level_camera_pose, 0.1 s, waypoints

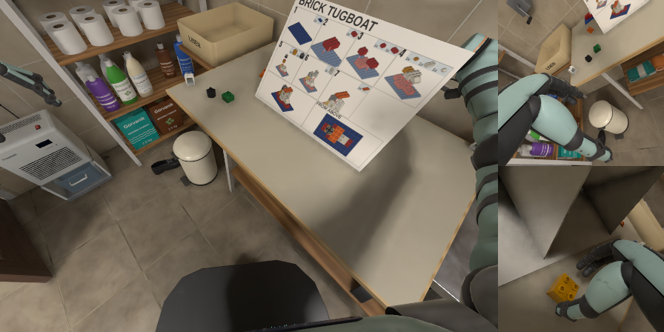R 424 399 481, 0 100 0, -90 0 44, 51, tips 13 8 105, 17 72 106, 3 69 105. L -337 207 220, 0 100 0, -40 0 -92, 74, tips 12 4 105, 18 -83 106, 3 -82 105. Base. Camera 1336, 1 84 54, 100 -2 0
R606600370500600500410500544051t500500500i500500500m500500500 L416552305500600500460500408074t500500500i500500500m500500500 B500500500

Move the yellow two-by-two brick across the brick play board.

R606604370500600500410500543043t500504500i500496500m500495500
